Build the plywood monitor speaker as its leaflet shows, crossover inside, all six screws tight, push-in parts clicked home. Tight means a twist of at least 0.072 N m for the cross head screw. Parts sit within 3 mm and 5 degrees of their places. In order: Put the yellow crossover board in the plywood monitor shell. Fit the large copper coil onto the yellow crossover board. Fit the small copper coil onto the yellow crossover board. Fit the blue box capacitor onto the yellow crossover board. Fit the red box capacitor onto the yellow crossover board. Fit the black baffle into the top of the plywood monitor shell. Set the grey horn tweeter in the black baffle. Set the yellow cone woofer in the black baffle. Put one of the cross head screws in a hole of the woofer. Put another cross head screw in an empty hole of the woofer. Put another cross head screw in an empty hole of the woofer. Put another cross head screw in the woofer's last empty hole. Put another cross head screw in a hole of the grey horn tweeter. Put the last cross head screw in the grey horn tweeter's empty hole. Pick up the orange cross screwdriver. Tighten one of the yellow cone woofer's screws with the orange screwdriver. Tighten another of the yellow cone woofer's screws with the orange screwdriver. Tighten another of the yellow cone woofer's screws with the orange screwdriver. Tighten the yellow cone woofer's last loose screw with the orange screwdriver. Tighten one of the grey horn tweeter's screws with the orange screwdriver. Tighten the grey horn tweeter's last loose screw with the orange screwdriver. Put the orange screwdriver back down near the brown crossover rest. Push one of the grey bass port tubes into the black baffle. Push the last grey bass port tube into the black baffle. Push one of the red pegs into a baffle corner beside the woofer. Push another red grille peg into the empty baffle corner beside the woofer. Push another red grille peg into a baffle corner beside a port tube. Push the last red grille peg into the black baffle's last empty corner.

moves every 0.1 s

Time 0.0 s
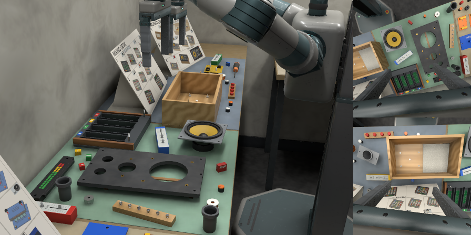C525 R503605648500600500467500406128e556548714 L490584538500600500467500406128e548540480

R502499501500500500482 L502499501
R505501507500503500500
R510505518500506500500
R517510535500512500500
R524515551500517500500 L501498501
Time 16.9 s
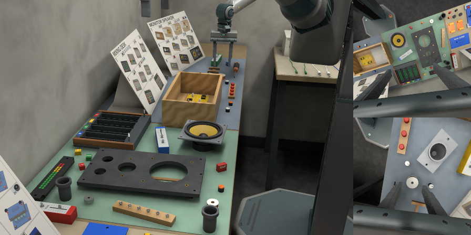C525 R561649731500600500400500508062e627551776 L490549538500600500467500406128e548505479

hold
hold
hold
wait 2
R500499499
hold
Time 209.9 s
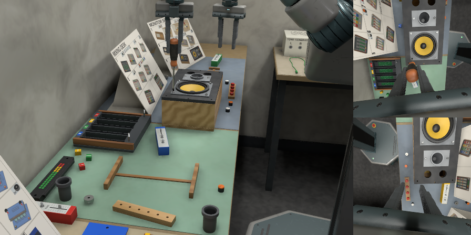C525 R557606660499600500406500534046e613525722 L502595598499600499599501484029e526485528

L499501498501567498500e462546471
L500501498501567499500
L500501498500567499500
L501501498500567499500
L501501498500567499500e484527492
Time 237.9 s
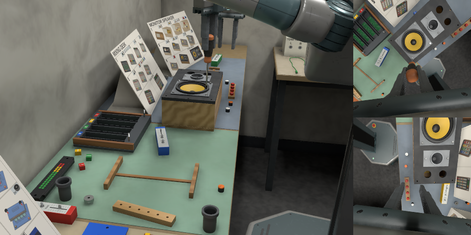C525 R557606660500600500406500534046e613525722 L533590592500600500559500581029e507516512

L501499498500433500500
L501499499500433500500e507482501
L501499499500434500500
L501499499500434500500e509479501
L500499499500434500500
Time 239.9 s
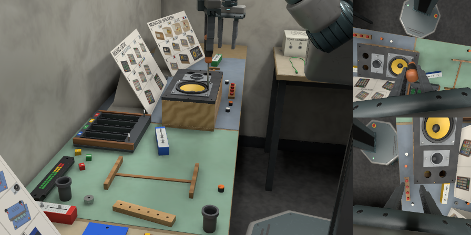C525 R557606660500600500406500534046e613525722 L533590592501600500523499403029e534475521

L501499499500433501500e532476521
L501499499500433501500
L501499499500434500500e535479525
L500499499500438500500
L500499498501456500500
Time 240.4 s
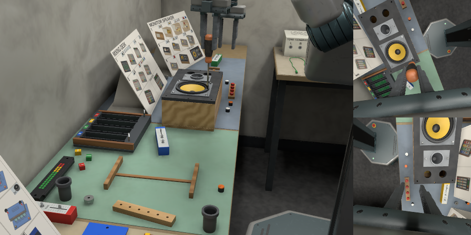C525 R557606660500600500406500534046e613525722 L533590592501600499594499466029e549465531

L500499498501477501500
L500499498
hold
hold
L501507498e490507503
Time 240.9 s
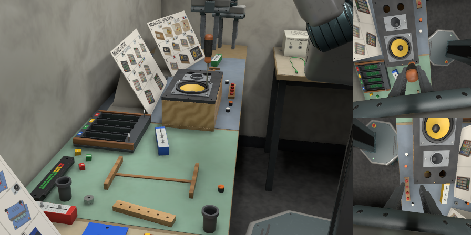C525 R556606660500600500406500534046e613525722 L533590592500600500599500486029e553463533

L501515497e484511503
L501517496e483512504
L500513497e489510505
L501507499
L501502500500503500500
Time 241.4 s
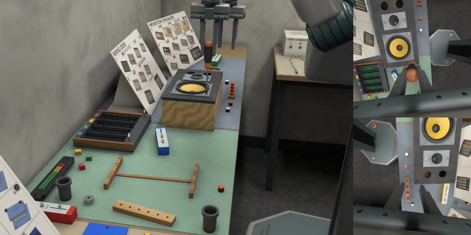C525 R556606660500600500406500534046e613525722 L533595592500600500599500486029e548466534

L502501499500522500500
L501501499500543500500e463523479
L501501499500559499500
L500501498500565498500e442543465
L500501498500567498500
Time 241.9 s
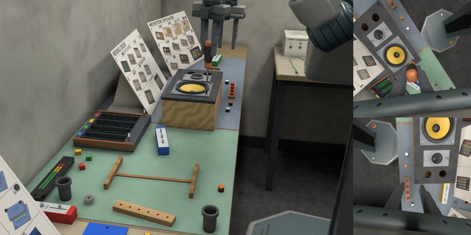C525 R557606660499600500406500534046e613525722 L533595593498600499580501440029e537473527

L500501498500567498500
L501501498500567498500
L501501498499567499500e470534486
L502501497499567499500
L501501497499567499500e478530491
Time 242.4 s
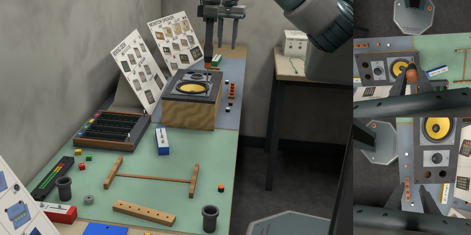C525 R557606660499600500406500534046e613525722 L533595593499600500492500400029e523488518

L501501497499567499500
L501501497498567499500e481528495
L501501497498567499500
L501501497498567500500e484526498
L501501496498567500500
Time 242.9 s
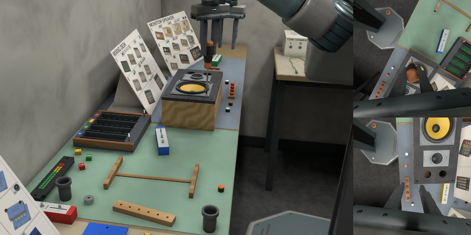C525 R557606660499600500406500534046e613525722 L533595593500600501408500462029e515499513

L501501496498567500500e488523500
L500501496498567501500e489522501
L500501496498567501500e490521501
L500501497498567501500e490522502
L500501497498567501500
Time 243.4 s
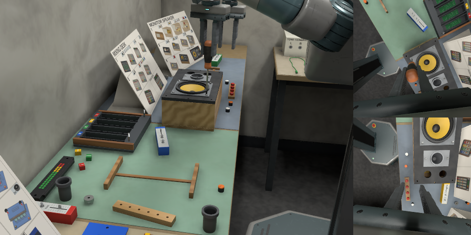C525 R557606660499600500406500534046e613525722 L533595593501600501418500557029e510509512

L500501497499567501500e492520503
L500501497499567501500
L500501497499567501500
L500501497499567502500e494518502
L500501497500567501500
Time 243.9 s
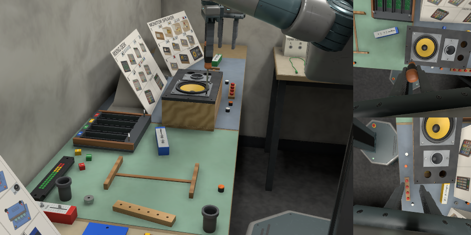C525 R557606660499600500406500534046e613525722 L533595593501600501493500600029e507517512

L499501498500567501500e495516501
L499501498500567501500
L500501498500567501500
L500501498500567501500e496516503
L500500498500567501500
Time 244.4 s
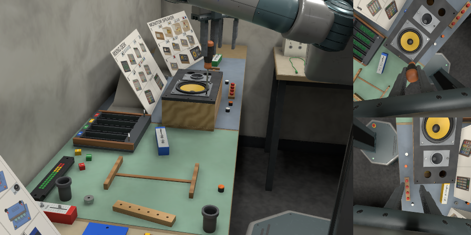C525 R557606660500600500406500534046e613525722 L533595592501600500586500551029e505524512

L500500498500567501500
L500500498500564501500e496516501
L500500498500545500500
L501500499500524500500
L501500499
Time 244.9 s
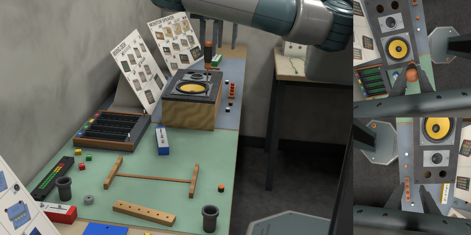C525 R557606660500600500406500534046e613525722 L533595592500600500597500475029e503529512

hold
hold
L501489498
L501479498500496500500
L501478499500477500500e504482498
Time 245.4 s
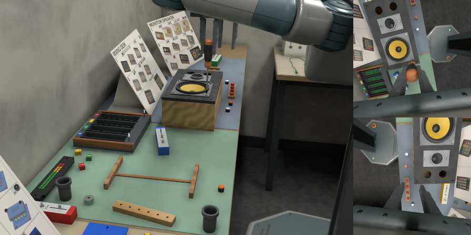C525 R556606660500600500406500534046e613525722 L533593592500600500597500475029e504528513

L501487499500456500500e505480498
L501495499500441500500e505482498
L500498499500436500500e505483498
L500499499500434500500
L500499499501434500500e505484497
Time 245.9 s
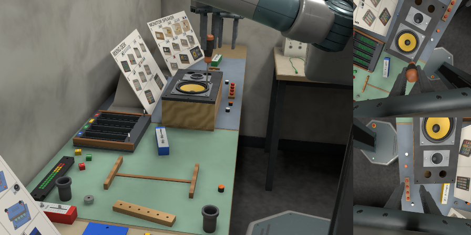C525 R557606660500600500406500534046e613525722 L533590592500600500586500551029e506519512

L501499498501433501500
L501498498500434501500e507480499
L501499498500433500500
L501499499500433500500e508481501
L501499499500433500500
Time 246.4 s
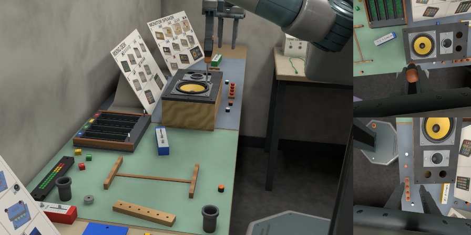C525 R557606660500600500406500534046e613525722 L533590592500600500503500600029e509511511

L501499499500434500500e509480501
L501498499500434500500
L501498499500434500500e510478502
L501499499500433500500
L500499499500433500500e512477503
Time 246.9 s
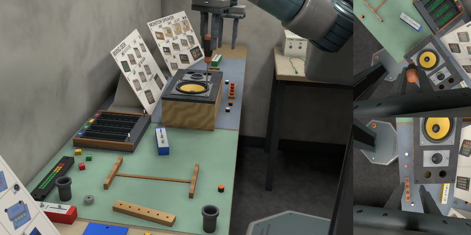C525 R557606660500600500406500534046e613525722 L533590592500600500418500557029e513502512

L501499498500433500500
L500499498500434500500e515476504
L501499498500434500500
L501499499500433501500
L501498499500433501500e517476507
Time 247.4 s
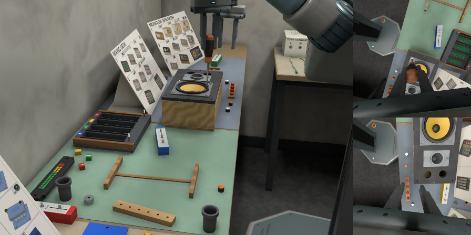C525 R557606660500600500406500534046e613525722 L533590592500600500408500461029e520491514

L501498499500433500500e520474508
L501499499501434500500
L501499499501434500500e523474511
L501499498500434500500
L500498498500433500500e527473515
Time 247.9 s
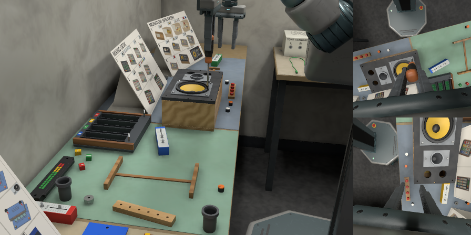C525 R557606660500600500406500534046e613525722 L533590592500600500473500404029e530479519

L500499498500433500500
L500498499500433500500
L501499499500434500500e532476521
L501499499500434501500
L501499498500434501500
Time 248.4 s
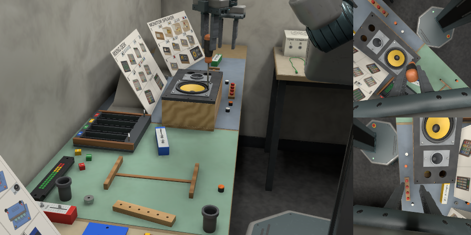C525 R557606660500600500406500534046e613525722 L533590592501600500567499426029e543468527

L501498498500437501500
L500498498501456500500
L500499499501477500500
hold
hold
